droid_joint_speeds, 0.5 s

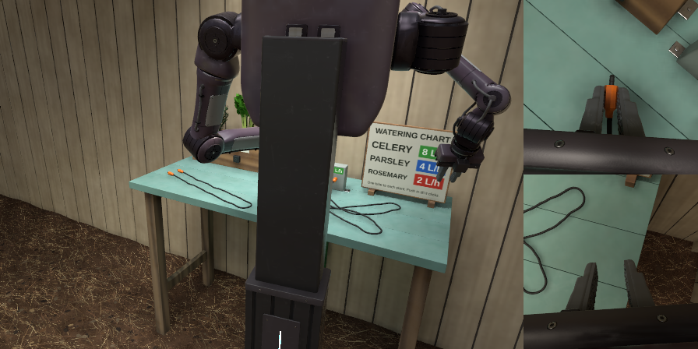R joints 101 -9 129 126 73 -38 -38, 385 -358 1020, 52 9 -85, 18 -98 0, 28. L joints 10 20 -31 91 16 -72 -136, 559 207 922, 47 22 -85, 44 -90 1, 13. Torso joints 894. Base. Camera -768 -128 1394, 90 27 -35, 30 -95 3

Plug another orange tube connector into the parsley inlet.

[0.00, 0.00, 0.00, 0.00, 0.00, 0.00, 0.00, 0.74, -0.04, -0.12, 0.73, -0.23, -1.01, 0.46, -0.38, 1.00, 0.000, 0.000, 0.000, 0.000]
